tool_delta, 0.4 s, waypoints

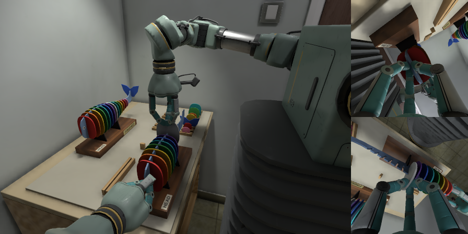R -24 261 513, 3 100 0, -28 1 -96, 0, tips 0 -10 146, 5 4 145, -5 4 145. L -64 357 351, 28 36 89, -95 1 30, 0, tips 0 12 145, 5 -3 145, -5 -2 145. Base. Camera 472, 1 43 90, 100 -1 0

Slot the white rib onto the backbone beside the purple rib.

R499500526500500500520t500522486i476485479m524485479 L500500500499500500525t500478486i473515475m527515475 B500500500
